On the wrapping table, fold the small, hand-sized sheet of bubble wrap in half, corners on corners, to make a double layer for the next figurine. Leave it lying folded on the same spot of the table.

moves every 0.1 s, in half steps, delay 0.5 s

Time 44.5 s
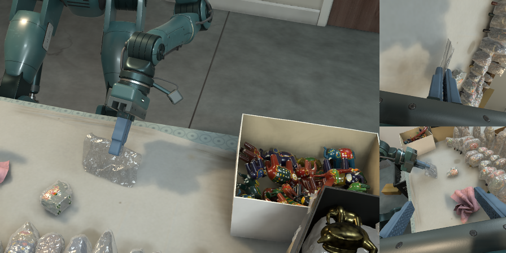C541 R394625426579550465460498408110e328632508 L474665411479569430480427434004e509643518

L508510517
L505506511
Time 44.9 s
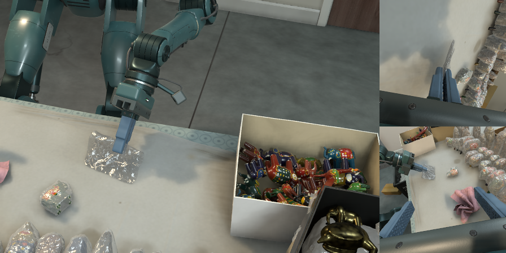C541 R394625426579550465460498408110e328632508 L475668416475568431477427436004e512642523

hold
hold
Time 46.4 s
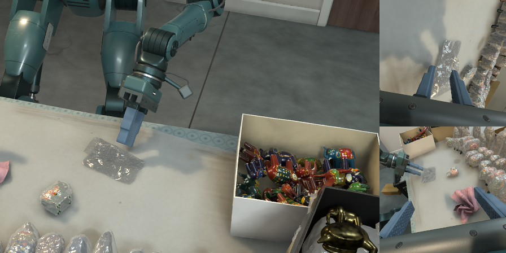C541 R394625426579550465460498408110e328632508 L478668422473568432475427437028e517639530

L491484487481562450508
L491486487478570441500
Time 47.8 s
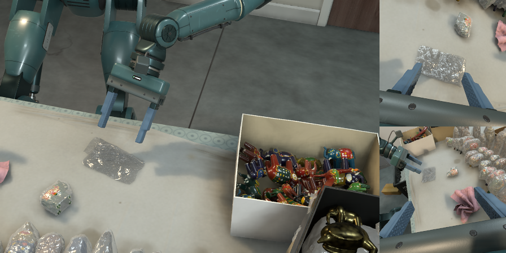C541 R394625426579550465460499408110e328632509 L475660420470576442407490536073e545615503

L492510495
L489522493500502500500
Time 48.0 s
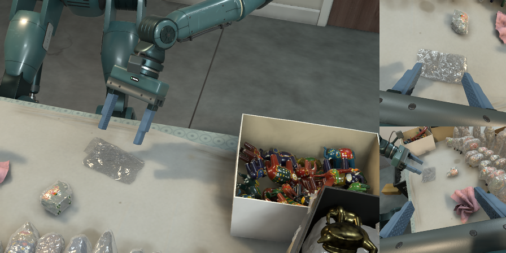C541 R394625426579550465460498408110e328632508 L475660419470577443411500546073e546614502

L493532493
L496538498
L498536500
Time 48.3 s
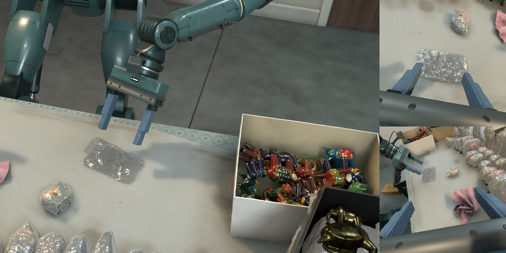C541 R394625426579550465460498408110e328632508 L475660419470577443411500547073e546614502

L500532500
L500522502
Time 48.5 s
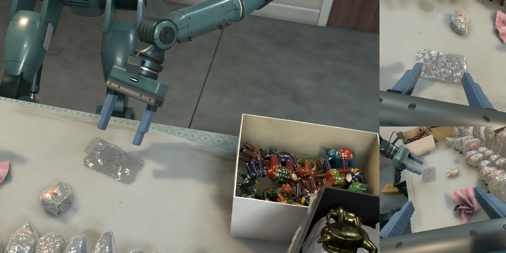C541 R394625426579550465460498408110e328632508 L475661419470577443411500546073e545615502

L500516502
hold
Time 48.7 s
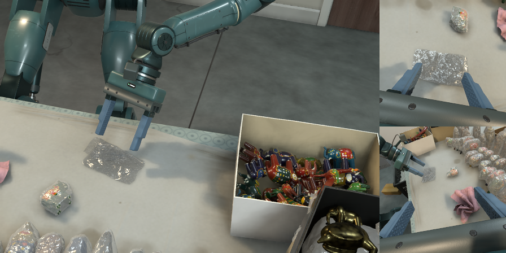C541 R394625426579550465460498408110e328632508 L474664418470577443412500547073e544617502

hold
L502506500
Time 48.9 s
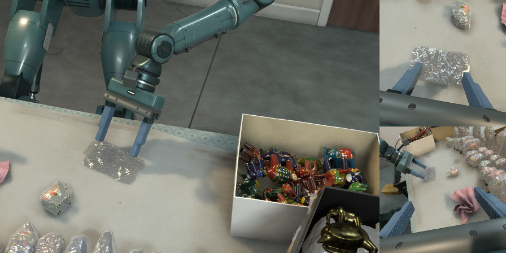C541 R394625426579550465460498408110e328632508 L473668418470577443412500547073e542619502

L502502500
L502492502
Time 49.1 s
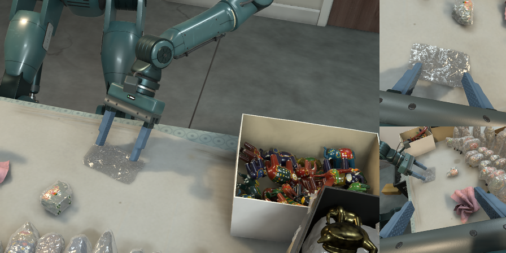C541 R394625426579550465460498408110e328632508 L473671418470577443412500547073e542620503

L500478500
L500460500
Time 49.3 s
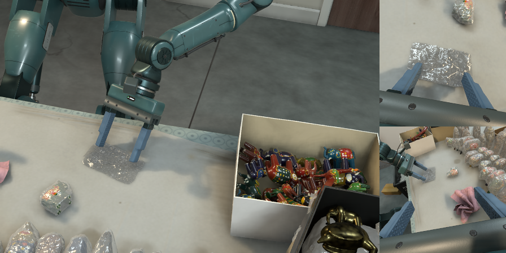C541 R394624426579550465460498408110e328632508 L473671418470576443412500547073e541620503

L500444498502500500510
L500430498504500498500
L500422498507500495521
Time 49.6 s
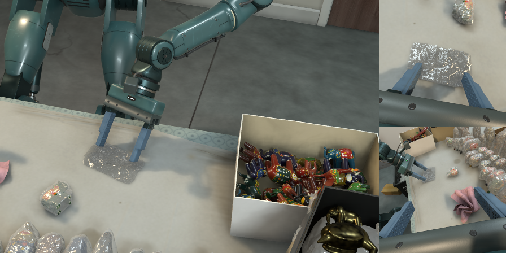C541 R394625426579550465460498408110e328632509 L473671418470576443412500547073e542620503

L500422500509500495500e512470465
L502430500508500497512
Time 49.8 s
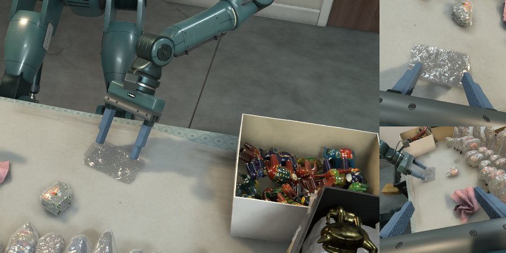C541 R394625426579550465460499408110e328632509 L473668418470577443412500547073e542619503

L502450500506500497500
L500472500
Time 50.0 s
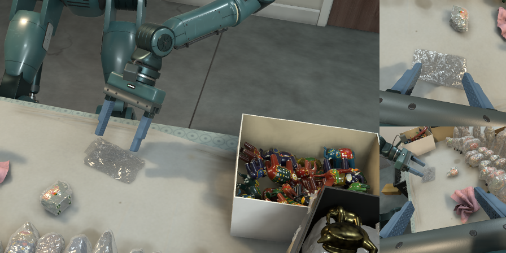C541 R394625426579550465460498408110e328632508 L473664418470577444412500547074e543617502

L498490500502500498500
hold
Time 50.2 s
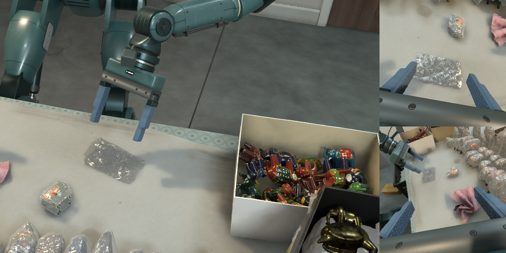C541 R394625426579550465460498408110e328632508 L473654418471579446412500547095e544615499

hold
L500500500
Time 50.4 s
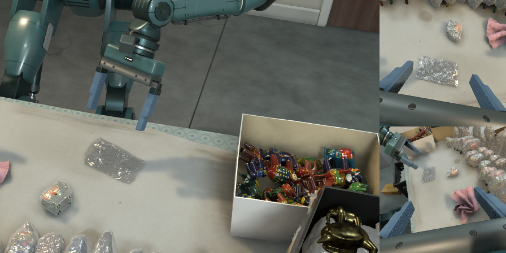C541 R394625426579550465460498408110e328632508 L474647418472581448412500547104e546611495

hold
hold
